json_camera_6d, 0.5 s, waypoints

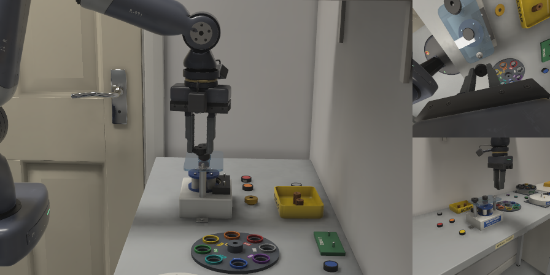R -12 18 1210, -1 97 26, 98 6 -16, 27. Camera 1340, 1 -97 -26
{"arm": {"position": [-0.012, 0.018, 1.210], "rotation": [0.173, -0.249, 0.953, 0.985, 0.058, -0.164], "gripper": 0.027}}

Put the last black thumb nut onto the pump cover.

{"arm": {"position": [-0.006, 0.031, 1.236], "rotation": [-0.058, -0.265, 0.962, 0.998, 0.002, 0.060], "gripper": 0.023}}
